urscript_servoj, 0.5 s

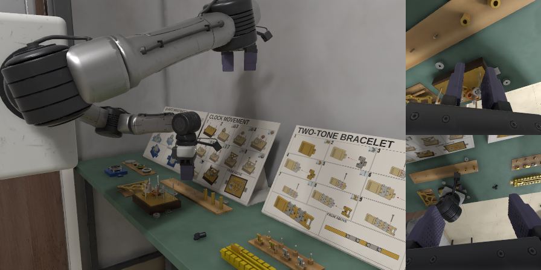R joints 108 1 -84 52 -79 105 -126, 607 22 452, 0 0 -100, 0 -100 0, 94. L joints 60 35 -73 105 67 -95 28, 485 137 105, -1 0 -100, -62 -78 0, 27. Torso joints 357. Base. Camera -39 -776 424, 53 83 -17, 84 -54 -2
servoj([1.8804, 0.0210, -1.4701, 0.9142, -1.3846, 1.8410, -2.2067]) # right
rq_move(0) # right
servoj([1.0539, 0.6034, -1.2807, 1.8374, 1.1655, -1.6633, 0.4852]) # left
rq_move(181) # left
set_torso([0.357])
set_base([0.000, 0.000, 0.0000])

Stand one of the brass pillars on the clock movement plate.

servoj([1.8801, 0.0210, -1.4696, 0.9150, -1.3841, 1.8405, -2.2057]) # right
servoj([1.0481, 0.4757, -1.2757, 1.5600, 1.1123, -1.5967, 0.4926]) # left
